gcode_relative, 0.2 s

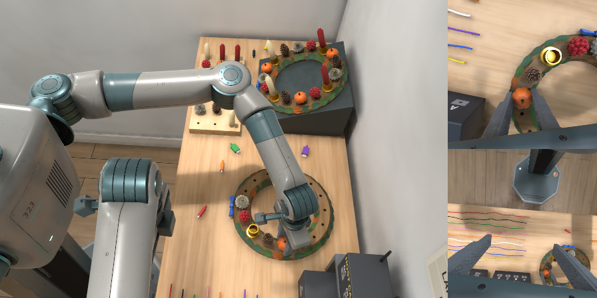R 412 -102 377, 0 0 -100, 0 100 0, 128. L 685 76 52, 0 0 -100, -42 91 0, 37. Base. Camera 578 -341 1091, -9 57 -82, 99 14 -1

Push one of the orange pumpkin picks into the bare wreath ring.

T1 G91 G1 X0.4 Y0.0 Z-0.1
T2 G91 G1 X0.1 Y0.2 Z-4.5 A0.0 B0.0 C0.0 S31.5
